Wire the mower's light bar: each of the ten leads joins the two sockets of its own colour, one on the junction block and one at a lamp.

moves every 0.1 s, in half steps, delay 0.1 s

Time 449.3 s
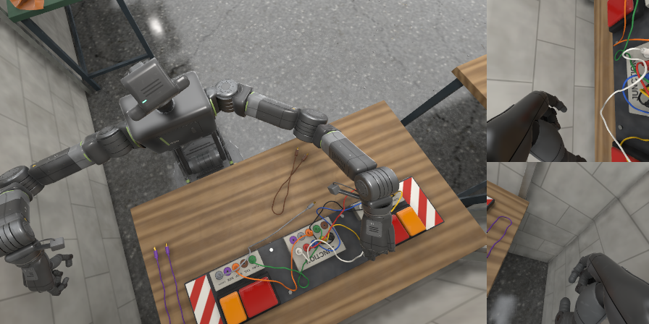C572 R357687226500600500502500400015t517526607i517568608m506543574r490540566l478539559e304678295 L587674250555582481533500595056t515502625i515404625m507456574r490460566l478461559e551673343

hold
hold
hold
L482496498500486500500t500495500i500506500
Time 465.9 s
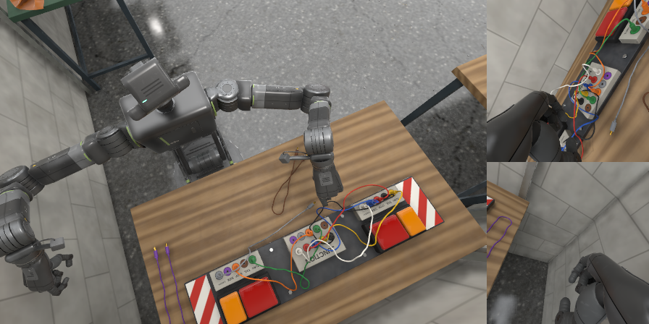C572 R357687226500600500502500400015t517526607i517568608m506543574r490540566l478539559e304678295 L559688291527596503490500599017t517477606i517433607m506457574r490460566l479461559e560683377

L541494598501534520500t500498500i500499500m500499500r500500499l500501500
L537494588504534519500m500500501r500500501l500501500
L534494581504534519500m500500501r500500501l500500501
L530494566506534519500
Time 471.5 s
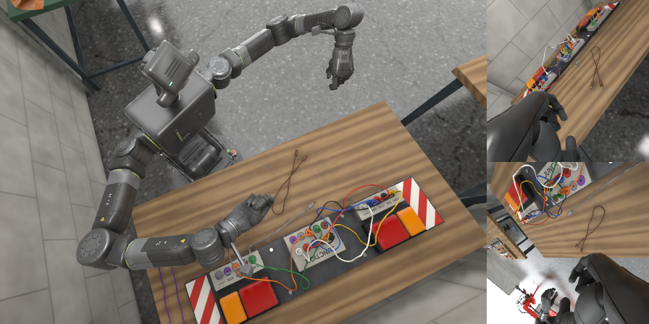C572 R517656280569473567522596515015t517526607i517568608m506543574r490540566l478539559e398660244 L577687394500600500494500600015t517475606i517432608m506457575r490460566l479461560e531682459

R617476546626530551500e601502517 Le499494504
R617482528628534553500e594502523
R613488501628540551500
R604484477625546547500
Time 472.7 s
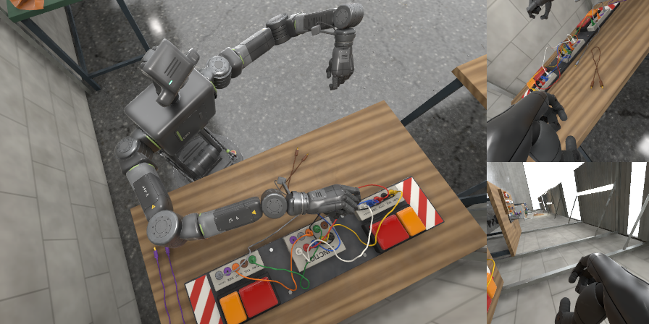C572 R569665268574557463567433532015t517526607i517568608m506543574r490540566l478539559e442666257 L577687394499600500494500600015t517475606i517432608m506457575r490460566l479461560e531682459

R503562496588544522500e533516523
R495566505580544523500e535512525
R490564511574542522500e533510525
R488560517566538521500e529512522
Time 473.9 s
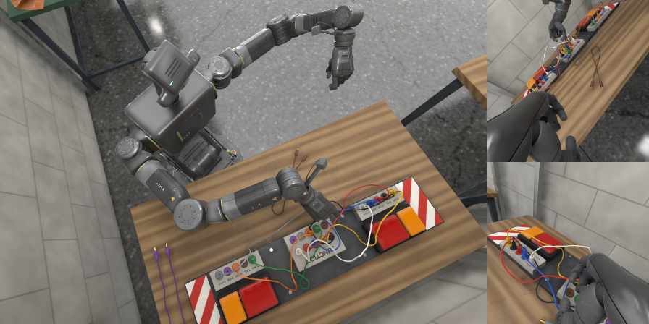C572 R562698279533592520564494423015t517526607i517568608m506543574r490540566l478539559e455672267 L577687394500600500494500600015t517475606i517432608m506457575r490460566l479461560e531682459

R491506507509506505500
hold
hold
hold
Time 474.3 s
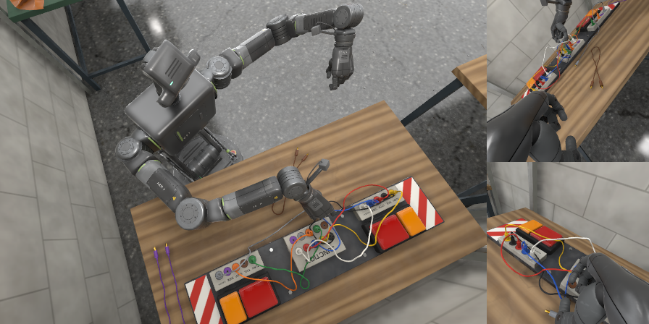C572 R561699281531592524561500420015t517526607i517568608m506543574r490540566l478539559e455673268 L577687394500600500494500600015t517475606i517432608m506457575r490460566l479461560e531682459

hold
hold
R496496499
R494494499
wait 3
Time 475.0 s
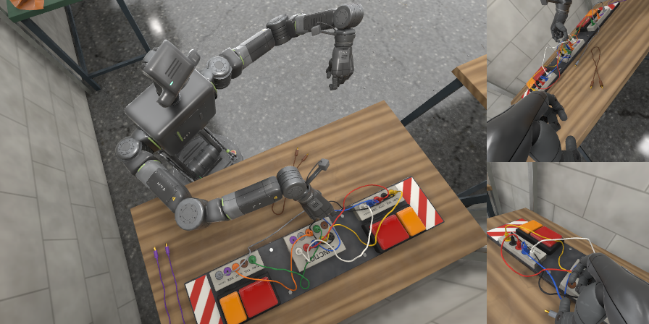C572 R561699281531592524561500421015t517526607i517568608m506543574r490540566l478539559e455673268 L577687394500600500494500600015t517475606i517432608m506457575r490460566l479461560e531682459

R498532500
R496566499500502500500
R496594499e495544491
R498600500
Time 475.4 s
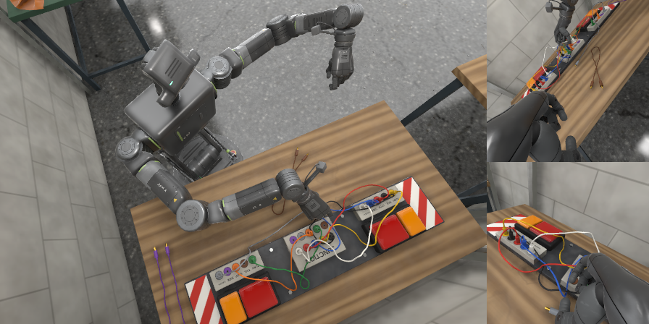C572 R561708281531592524560500420015t517526607i517568608m506543574r490540566l478539559e455677267 L577687394500600500494500600015t517475606i517432608m506457575r490460566l479461560e531682459

R498602502
R496598501
R496586499
R496568499e499532504
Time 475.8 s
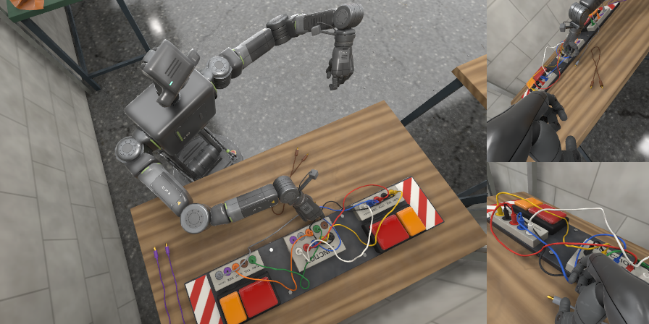C572 R561731281531592524560500420015t517526607i517568608m506543574r490540566l478539559e454690266 L577687394500600500494500600015t517475606i517432608m506457575r490460566l479461560e531682459

R496540499
hold
hold
hold
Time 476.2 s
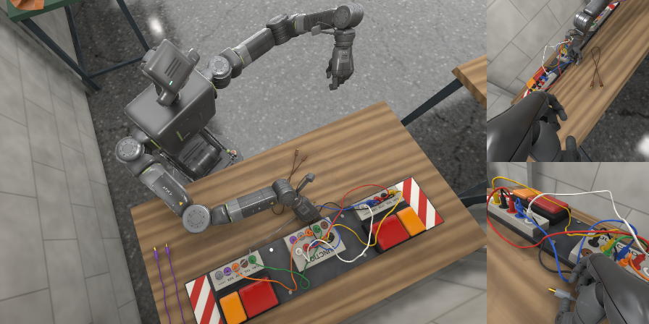C572 R560736281531592524560500420015t517526607i517568608m506543574r490540566l478539559e454692266 L577687394500600500494500600015t517475606i517432608m506457575r490460566l479461560e531682459

R498510500
R500522500
R498530500
R498524500
R496516499
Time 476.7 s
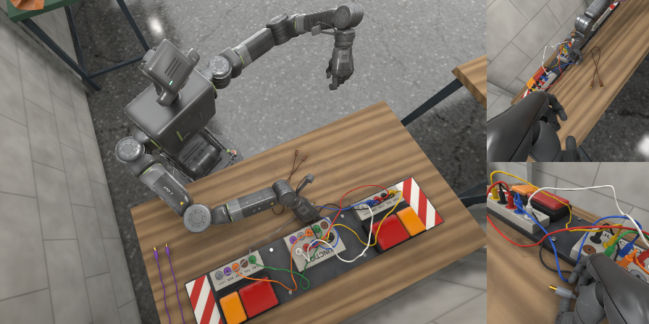C572 R561741281531592524560500420015t517526607i517568608m506543574r490540566l478539559e454695267 L577687394500600500494500600015t517475606i517432608m506457575r490460566l479461560e531682459

R498512502
R498508502500502500500
hold
hold
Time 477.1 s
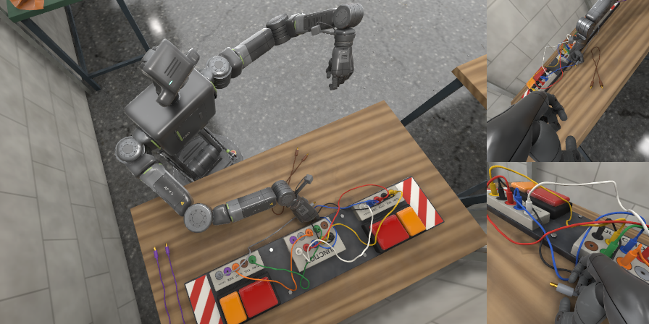C572 R561743281532592523560499420015t517526607i517568607m506543574r490540566l478539559e454696267 L577687394500600500494500600015t517475606i517432608m506457575r490460566l479461560e531682459

Rt500502500i500498500
Rt500505500i500495500
hold
hold
Ri500501500
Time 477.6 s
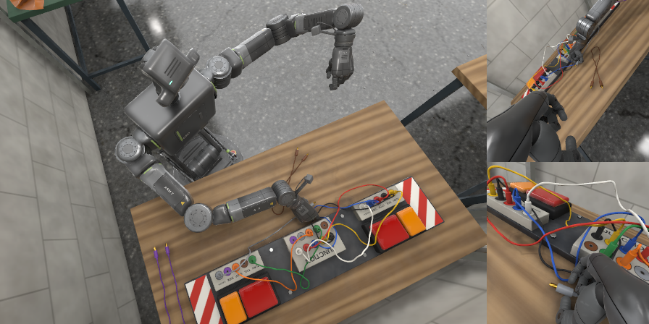C572 R561743280532592522559499419010t517530607i517567608m506543574r490540566l478539559e454696267 L577687394500600500494500600015t517475606i517432608m506457575r490460566l479461560e531682459

Rt500501500i500501500
Rt500502500
R496504501t500502500
Rt500502500
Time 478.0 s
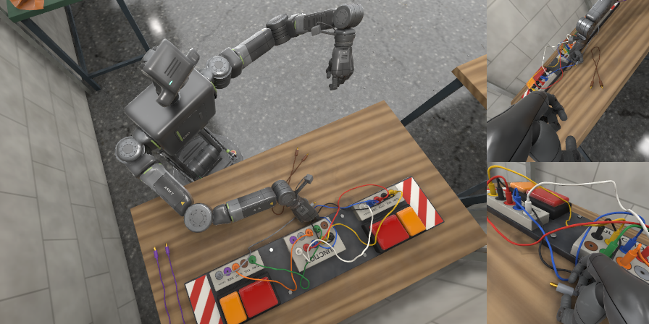C572 R561743280532592522559499419008t517532607i517568608m506543574r490540566l478539559e454696267 L577687394500600500494500600015t517475606i517432608m506457575r490460566l479461560e531682459

Rt500502500
hold
hold
hold
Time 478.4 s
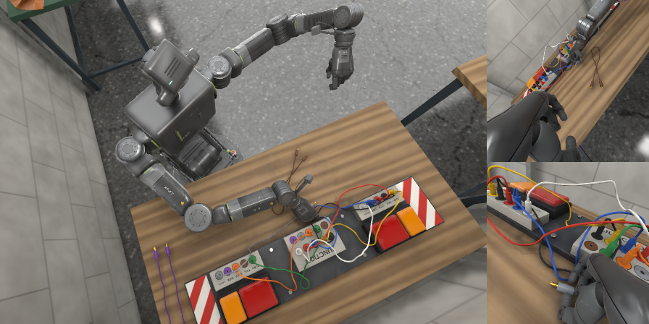C572 R561743280532592522559499419006t517534607i517568608m506543574r490540566l478539559e454696267 L577687394500600500494500600015t517475606i517432608m506457575r490460566l479461560e531682459

Rt500501500
Rt500499499i500497499
Rt501509494i502488495m500500498r500500498l501501498
Rt500501500i500495500m500501500r499500500l501500500
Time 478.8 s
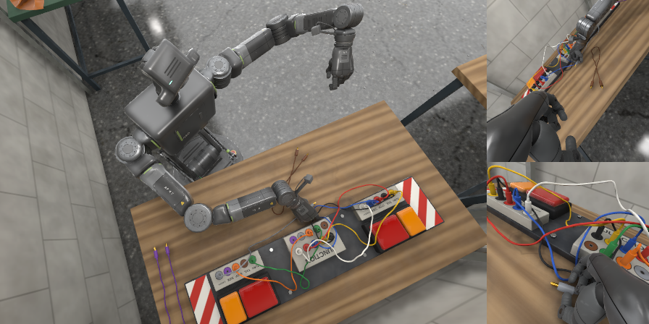C572 R561743280532592522559499419006t517534607i517568607m506543574r490540566l478539559e454696267 L577687394500600500494500600015t517475606i517432608m506457575r490460566l479461560e531682459

Ri499502501r500500501l500500501
Rt501501499i501495499r500500501l500500501
Rt502514491i503484492m500500497r500500497l500500498
Rt504523483i506475484
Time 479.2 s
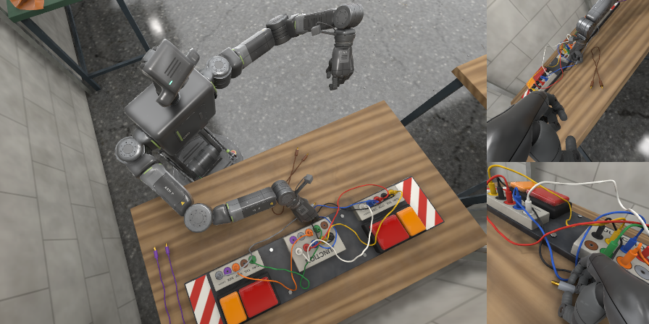C572 R561743281532592523559499420002t518537606i518564606m506544574r490540566l479539560e454696267 L577687394500600500494500600015t517475606i517432608m506457575r490460566l479461560e531682459

Rt503524483i505476484m500500497l501500497
Rt503524483m500500497r500500497l501501497
Rm500500497
Rt503524482i505476484m500500497r500500497l500500498
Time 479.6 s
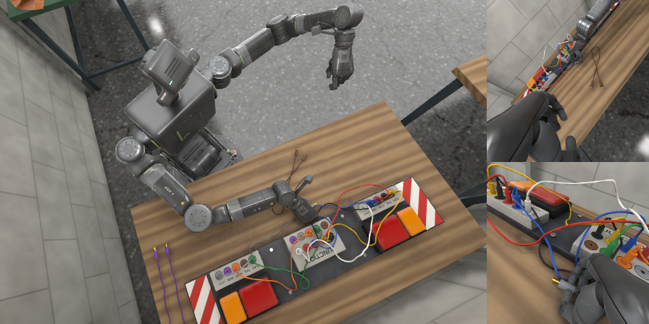C572 R561743280532592523559499419000t519539605i519561606m506544569r490540562l479540555e454696267 L577687394500600500494500600015t517475606i517432608m506457575r490460566l479461560e531682459

Ri505475483m500500497r500501497l500500498
hold
Rt503525481m500500497r500501497l500501498
R498496502
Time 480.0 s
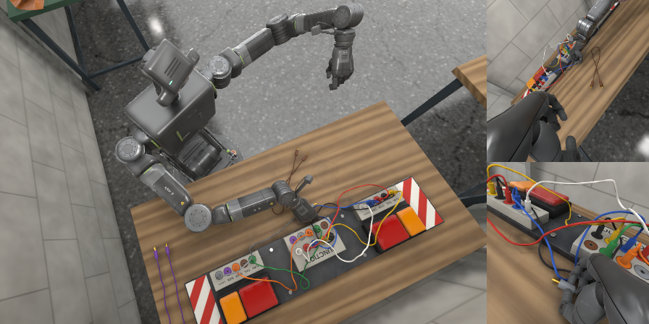C572 R561743280532592523559499419000t519539605i518561607m506544566r490541559l479540553e454696267 L577687394500600500494500600015t517475606i517432608m506457575r490460566l479461560e531682459

R498490502
R498478502i506474482m500501498r500501499l500501499
R498462500
R496444499
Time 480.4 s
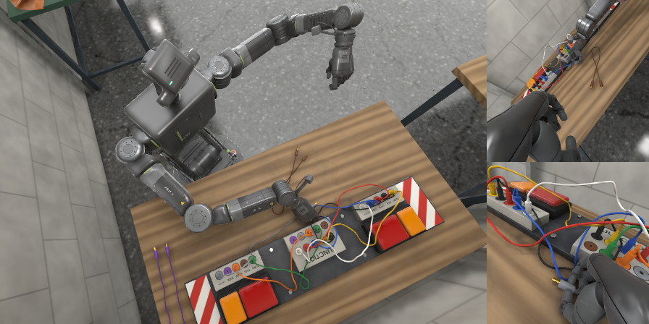C572 R561740281531592523559500419000t519540605i518561607m506544563r490541557l478541552e454694266 L577687394499600500494500600015t517475606i517432608m506457575r490460566l479461560e531682459

R496432497r500501499e503460496
R495424493497494504500
R495418489493486509500
R495420489488478515500
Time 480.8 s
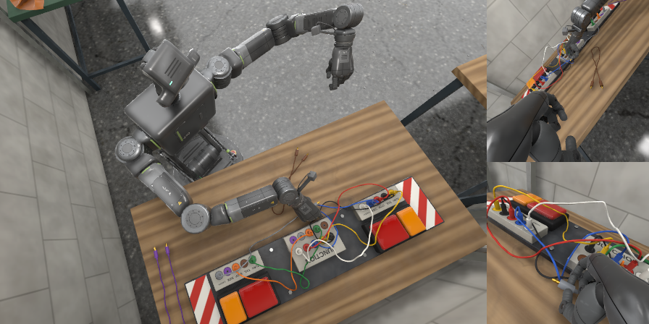C572 R560729280530592523560500420000t518540605i518561607m506545563r490542556l478542551e454688266 L577687394500600500494500600015t517475606i517432608m506457575r490460566l479461560e531682459

R495428489483472518500
R495440489482470518500
R493448489482470518500
R494454487482470516500
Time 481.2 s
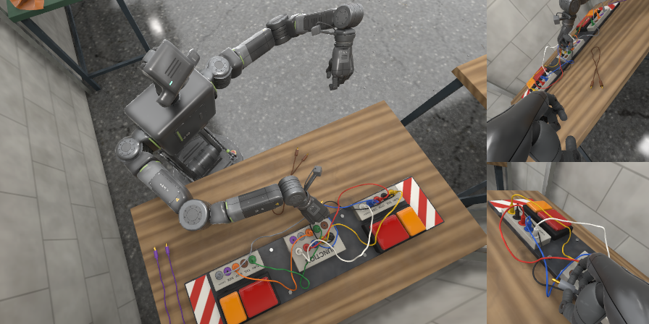C572 R559715277516597517574500432000t518540605i518561607m506545563r490542556l478542551e456678268 L577687394500600500494500600015t517475606i517432608m506457575r490460566l479461560e531682459

R494458487480468513500
R492464487478468513500
R491470489478470513500
R491472489476470511500
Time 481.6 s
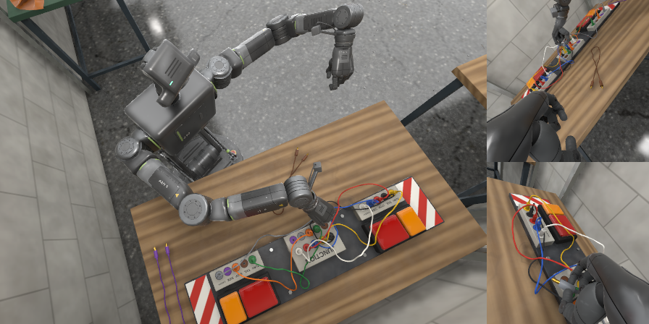C572 R558706274501600503588500453000t518540605i518561607m506545563r490542556l478542551e458671272 L577687394500600500494500600015t517475606i517432608m506457575r490460566l479461560e531682459

R491474489477470509500e501478508
R491476489477470507500e501476506
R490480487477470507500e498484502
R490482487475470507500
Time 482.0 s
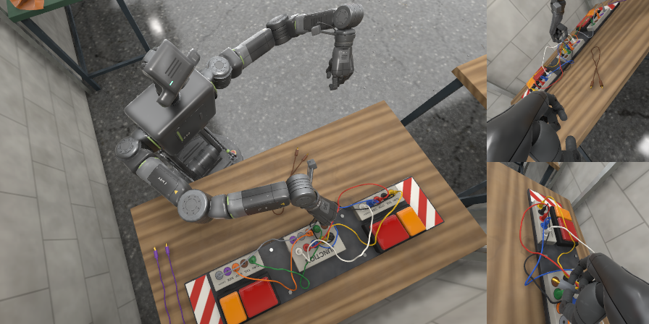C572 R557702272496599488595500470000t518540605i518561607m506545563r490542556l478542551e458668272 L577687394500600500494500600015t517475606i517432608m506457575r490460566l479461560e531682459

R489486489475470505500
R489486489475470503500
R487488488476470501500
R487490488474470501500
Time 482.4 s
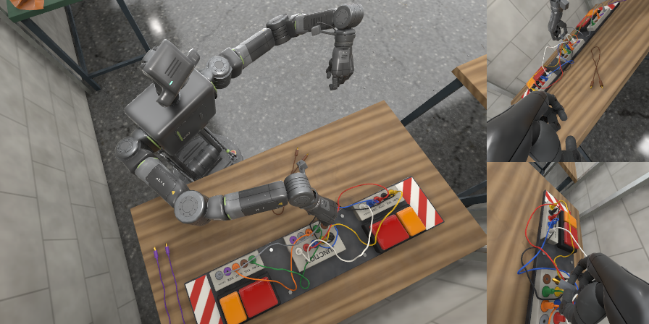C572 R555699268497595470600500492000t519540605i518561607m506545563r490542556l478542551e456666270 L577687394499600500494500600015t517475606i517432608m506457575r490460566l479461560e531682459

R487492488474470499500
R487494488476470497500
R486498486476470497500
R486500486474470497500
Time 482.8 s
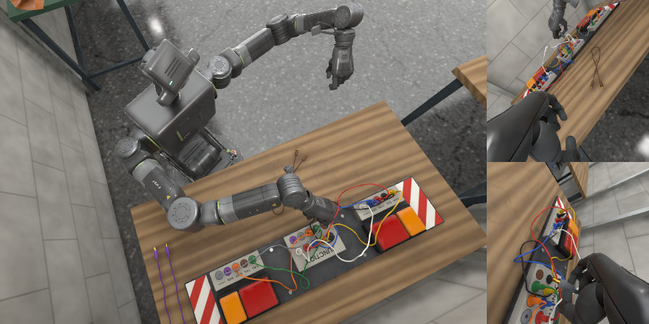C572 R554697265507588453599500513000t519540605i518561607m506545563r490542556l478542551e451666265 L577687394500600500494500600015t517475606i517432608m506457575r490460566l479461560e531682459

R486500486476470495500
R488502486477470493500e465506471
R486504486477470491500e465506471
R486506486477470489500
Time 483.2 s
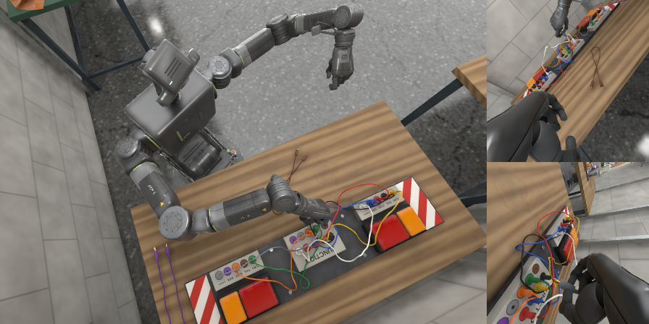C572 R552697262521578441594500534000t519540605i518561607m506545563r490542556l478542551e445668259 L577687394499600500494500600015t517475606i517432608m506457575r490460566l479461560e531682459

R486506486479470489500
R486510486480470487500
R486512484480470485500
R486516484480470485500
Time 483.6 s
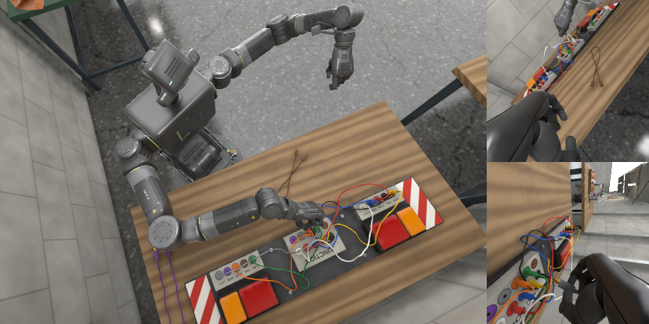C572 R550699258543564436583500556000t519540605i518561607m506545563r490542556l478542551e435673251 L577687394500600500494500600015t517475606i517432608m506457575r490460566l479461560e531682459

R486518484480470485500
R486522484482470483500
R486524484482470482500
R486530484484470482500e464520483
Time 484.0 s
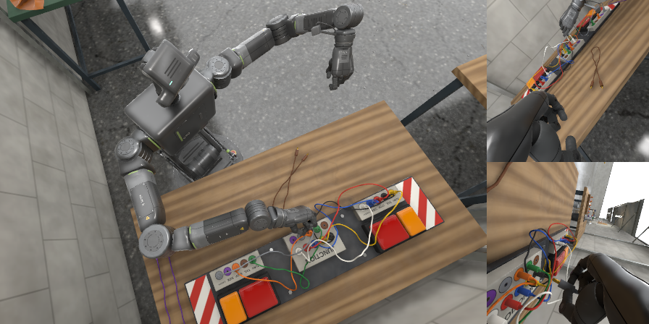C572 R549703255563549440569500573000t518540605i518561607m506545563r490542556l478542551e426679246 L577687394500600500494500600015t517475606i517432608m506457575r490460566l479461560e531682459

R488540484486472482500e469514488
R490546485490480485500
R493552491
R495546495
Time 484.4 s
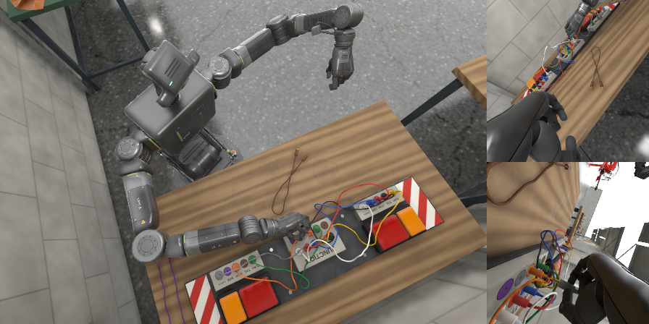C572 R548709253577537448556500583000t519540605i518561607m506545563r490542556l478542551e422681245 L577687394500600500494500600015t517475606i517432608m506457575r490460566l479461560e531682459

R496522497
R498502500
R498498502500500500500
hold
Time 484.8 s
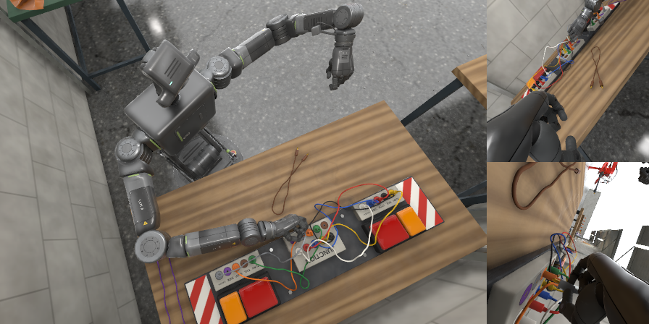C572 R547716252578536448556500583000t518540605i518561607m506545563r490542556l478542551e421686245 L577687394499600500494500600015t517475606i517432608m506457575r490460566l479461560e531682459

R496498499
hold
R498502500501498504500
R500510498503498508500
R501516494504500513500
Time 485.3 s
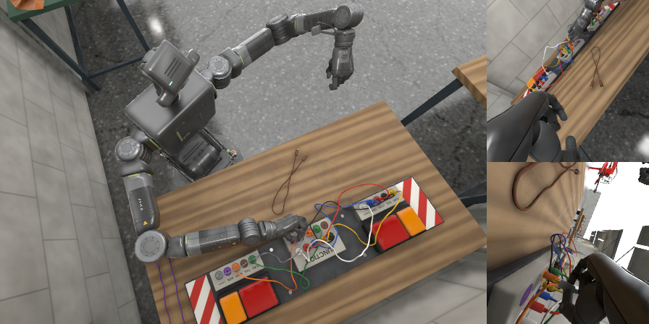C572 R548716252577538449555501584000t518540605i518561607m506545563r490542556l478542551e422682245 L577687394500600500494500600015t517475606i517432608m506457575r490460566l479461560e531682459

R499520494506502515500e524442513
R497514492506502513500e521458511
R497510496
R496510497
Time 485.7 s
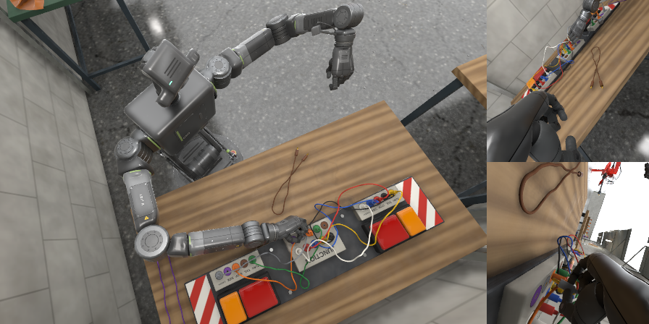C572 R548721251573546450555503583000t518540605i518561607m506545563r490542556l478542551e426674247 L577687394500600500494500600015t517475606i517432608m506457575r490460566l479461560e531682459

hold
R498498498
R501496494
R505498491e506516501
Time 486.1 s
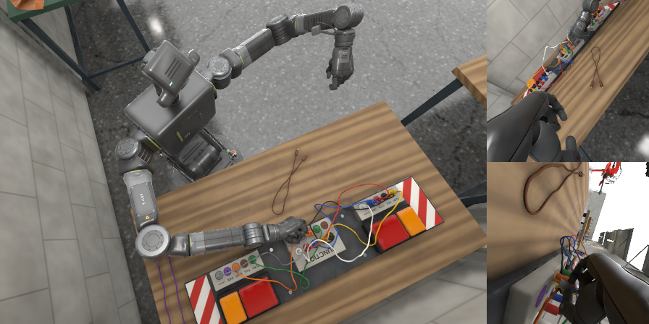C572 R548722250573547450555503583000t518540605i518561607m506545563r490542556l478542551e426674247 L577687394500600500494500600015t517475606i517432608m506457575r490460566l479461560e531682459

R506498487e506520501
R504498488
hold
hold
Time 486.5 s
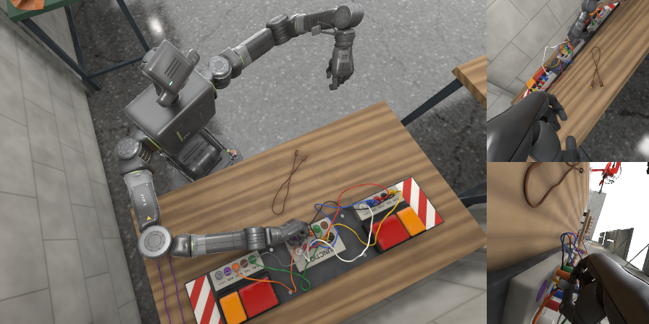C572 R549722248573547450555503583000t518540605i518561607m506545563r490542556l478542551e426678247 L577687394500600500494500600015t517475606i517432608m506457575r490460566l479461560e531682459

hold
hold
hold
R498500500
R498504500
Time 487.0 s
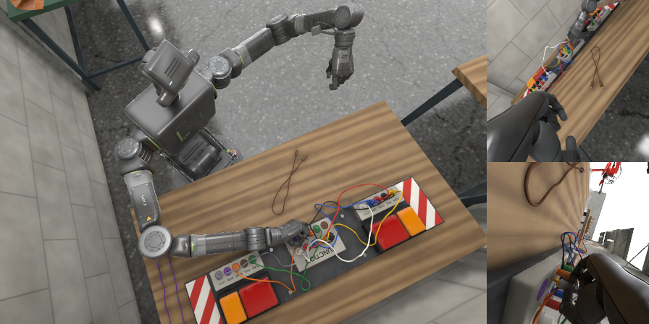C572 R549722248573547450555503583000t518540605i518561607m506545563r490542556l478542551e426678247 L577687394500600500494500600015t517475606i517432608m506457575r490460566l479461560e531682459

R498506502
R498504502498500498500
R496500503495500493500
R495502509493496489500e511450511
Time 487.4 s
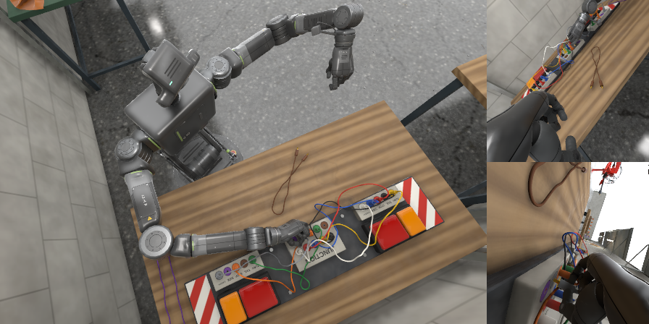C572 R549723248574545449556503583000t518540605i518561607m506545563r490542556l478542551e427677247 L577687394500600500494500600015t517475606i517432608m506457575r490460566l479461560e531682459

R491502507492498487500
R489502505490500485500 Le502502498
R490502503490502487500
hold
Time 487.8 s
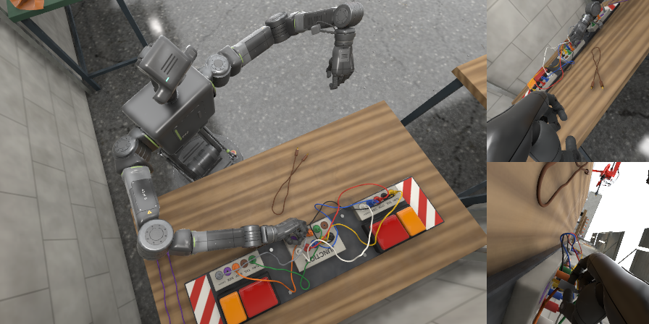C572 R549722249578534448555502584000t517540605i518562607m506545563r490542556l478542551e429668249 L577687394500600500494500600015t517475606i517432608m506457575r490460566l479461560e530680460

hold
R494506497500500500500
R494506497
hold
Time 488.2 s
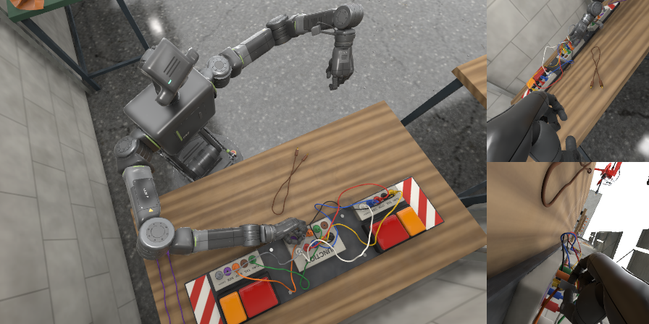C572 R548722249579532447555502583000t517540605i518562607m506545563r490542556l478542551e430666250 L577687394500600500494500600015t517475606i517432608m506457575r490460566l479461560e531682459

hold
Le507512493
R496498497
R496490497
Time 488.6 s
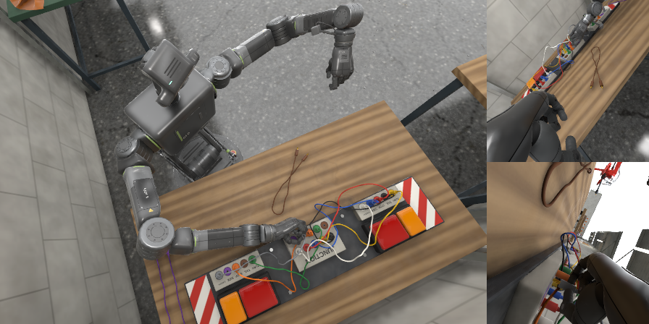C572 R548722249579532447555502583000t517540605i518562607m506545563r490542556l478542551e430666250 L577687394500600500494500600015t517475606i517432608m506457575r490460566l479461560e531683458

R497490496
R497490496
R496498497
R496504499
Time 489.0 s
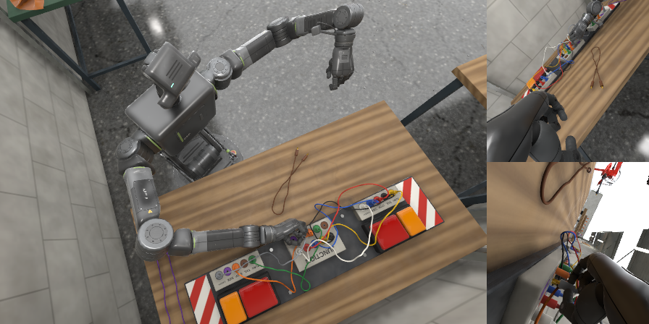C572 R548721248578532447555503583000t518540605i518562607m506545563r490542556l478542551e429666249 L577687394500600500494500600015t517475606i517432608m506457575r490460566l479461560e531684458

R498508500
R498508500e504512499
R496508499e502510498
Re500508498
